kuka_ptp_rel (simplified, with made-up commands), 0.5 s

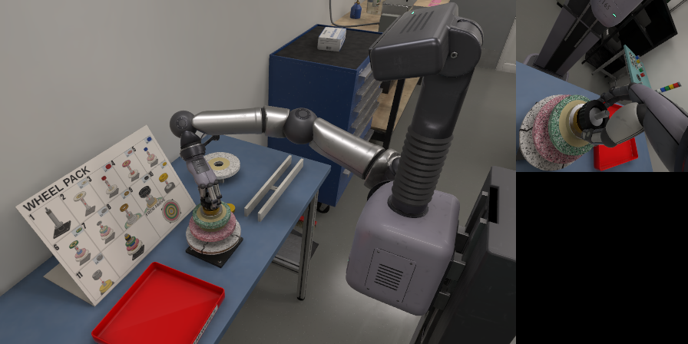R joints 102 16 76 51 -40 -104 -110, 511 -32 179, -1 0 -100, -85 52 1, 44, tips 12 11 105, 20 68 105, 6 68 105, -9 36 47. Torso joints 726. Base. Camera 49 566 806, 38 -71 -59, -88 -47 0

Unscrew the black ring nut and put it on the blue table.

PTP_REL {A1 4.22, A2 -1.76, A3 0.86, A4 -3.99, A5 2.52, A6 -5.04, A7 1.67}
GRIP(29.1)
